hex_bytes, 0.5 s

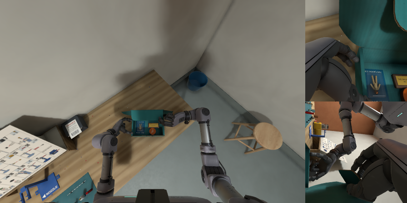R 57 669 150, -91 25 34, -42 -53 -74, 24, tips 14 29 124, 23 71 125, 5 64 125, -11 40 65, -27 38 59. L -156 775 111, 68 74 -2, 23 -24 -94, 77, tips 15 -1 124, 25 -93 126, 5 -92 125, -11 -40 66, -27 -38 59. Base. Head 0 69. Camera 851, 0 93 36, 100 0 0

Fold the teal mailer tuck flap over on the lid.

74893575D7FC9E9C25BB18067E67FB8017DE7FE80081380180280280F8008008008008008008008008005B680080080080080D808800800800800800800800800800800800800800800
